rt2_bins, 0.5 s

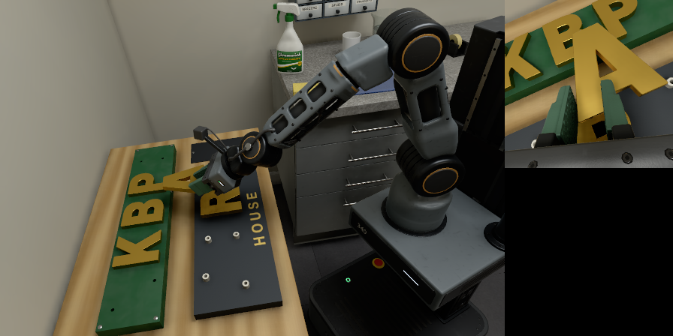R 539 -237 966, 67 -49 -56, -59 -81 -1, 27. Base. Camera 654 380 1523, -29 -70 -65, -89 45 -9

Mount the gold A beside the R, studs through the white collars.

0 112 208 127 128 128 129 255 128 128 128
